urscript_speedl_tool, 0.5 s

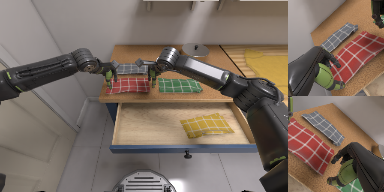R 39 436 474, -8 100 -1, -17 0 99, 30, tips 12 5 125, 21 56 126, 7 44 74, -10 40 66, -21 39 59. L -159 436 464, 8 100 -1, -18 1 -98, 30, tips 12 -5 125, 21 -55 125, 7 -43 75, -10 -40 66, -21 -39 60. Base. Head 0 50. Camera 1307, 0 77 64, 100 0 0

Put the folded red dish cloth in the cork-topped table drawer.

speedl(in_tool([0.000, 0.001, 0.000, 0.00, 0.00, 0.00]), a=5) # right
rq_move(176) # right
set_thumb([0.000, 0.000, 0.000]) # right
set_index([0.000, 0.000, 0.000]) # right
set_middle([0.000, 0.000, 0.000]) # right
set_ring([0.000, 0.000, 0.000]) # right
set_little([0.000, 0.000, 0.000]) # right
speedl(in_tool([0.000, 0.000, 0.000, 0.00, 0.00, 0.00]), a=5) # left
rq_move(176) # left
set_thumb([0.000, 0.000, 0.000]) # left
set_index([0.000, 0.000, 0.000]) # left
set_middle([0.000, 0.000, 0.000]) # left
set_ring([0.000, 0.000, 0.000]) # left
set_little([0.000, 0.000, 0.000]) # left
set_base([0.000, 0.020, 0.001])
set_head([0.00, 0.00])
